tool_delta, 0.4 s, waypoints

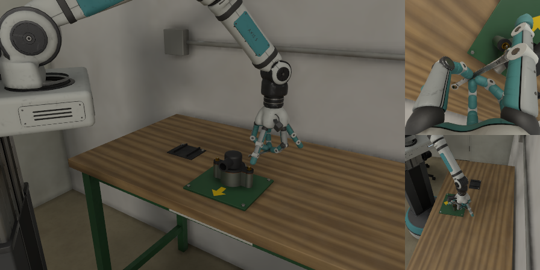R 210 439 960, 0 100 0, -57 0 82, 8, tips 0 -12 132, 103 -33 138, 7 10 132, -7 10 132, -102 -33 138. Base. Camera 546, 0 37 93, 100 1 0

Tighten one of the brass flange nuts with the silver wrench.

R499506505500500500492t500502499i500500500m499498499r501499499l500500500 B500500500
